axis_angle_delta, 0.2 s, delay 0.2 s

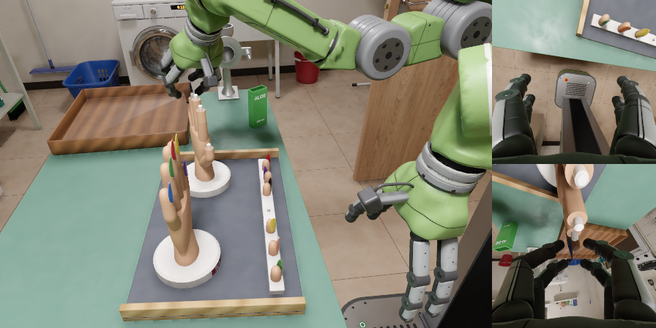R 618 -228 1080, 31 -50 -81, 92 37 12, 28, tips 18 -22 146, 18 22 147, -18 18 146, -18 -18 146. L 339 167 987, 14 -10 -99, 14 -98 12, 126, tips 18 74 147, 18 -74 147, -18 -74 147, -18 74 147. Base. Camera 543 454 1366, -5 -81 -59, -100 8 -3

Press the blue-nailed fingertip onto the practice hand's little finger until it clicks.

right position: 0.4 0.2 0.9; rotation: 0.07 0.34 0.94 16.6; gripper: 2.5; thumb: 0.1 0.2 0.0; index: 0.0 0.0 0.0; middle: 0.0 0.3 0.0; ring: 0.0 -0.3 0.0
left position: 0.0 0.0 0.0
base: 0.0 0.0 0.0
